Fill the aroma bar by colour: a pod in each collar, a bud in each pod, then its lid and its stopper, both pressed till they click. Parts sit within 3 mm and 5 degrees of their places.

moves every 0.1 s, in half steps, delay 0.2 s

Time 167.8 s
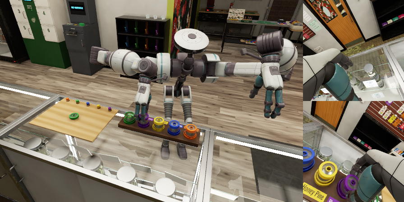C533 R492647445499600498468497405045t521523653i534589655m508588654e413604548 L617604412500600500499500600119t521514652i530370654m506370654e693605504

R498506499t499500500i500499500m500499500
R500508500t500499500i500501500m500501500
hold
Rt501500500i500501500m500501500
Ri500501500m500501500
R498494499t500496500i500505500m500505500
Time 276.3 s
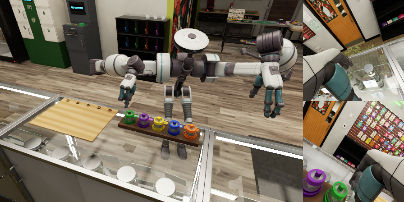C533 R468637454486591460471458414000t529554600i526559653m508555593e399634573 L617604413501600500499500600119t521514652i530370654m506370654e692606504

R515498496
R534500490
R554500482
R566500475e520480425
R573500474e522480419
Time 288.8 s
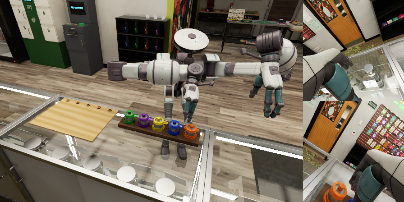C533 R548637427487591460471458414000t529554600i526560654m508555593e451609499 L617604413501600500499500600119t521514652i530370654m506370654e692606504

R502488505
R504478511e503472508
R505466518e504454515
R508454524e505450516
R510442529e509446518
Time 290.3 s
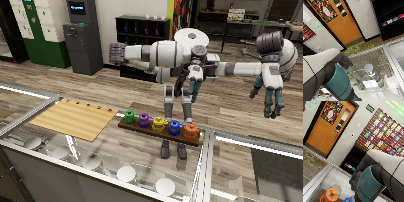C533 R552616437486591460471458414000t529554600i526559654m508555593e454586507 L617604412500600500499500600119t521514652i530370654m506370654e693605504

hold
Ri500501500
Rt500501509i499511503m500500505
Rt498491534i497532505m499503524
Rt494463552i499554503m498528550
Rt493440543i503553500m498566554
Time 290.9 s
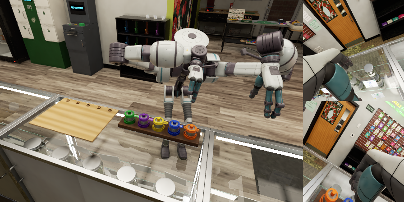C533 R552616437486591460471458414000t529554600i526559654m508555593e454586507 L617604412500600500499500600119t521514652i530370654m506370654e693605504

Rt494441520i505545495m499564536
Rt498465502m500544512
Rt499485497i503513496m500522500
hold
hold
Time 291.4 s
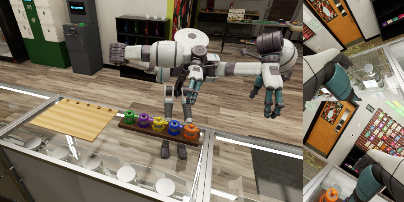C533 R552616437486591460471458414111t522491653i528626655m506619655e454586507 L617604412500600500499500600119t521514652i530370654m506370654e693605504

hold
hold
hold
hold
hold
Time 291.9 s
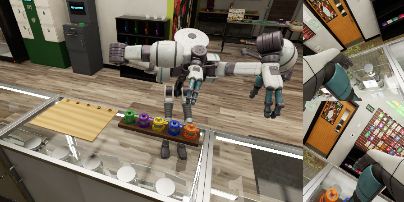C533 R552616437486591460471458414119t521486652i530625655m506630654e454586507 L617604412500600500499500600119t521514652i530370654m506370654e693605504

hold
hold
hold
hold
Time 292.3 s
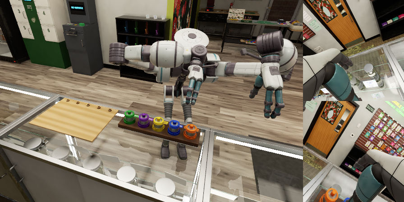C533 R552616437486591460471458414119t521486652i530625655m506630654e454586507 L617604412500600500499500600119t521514652i530370654m506370654e693605504

hold
hold
hold
hold
hold
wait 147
done
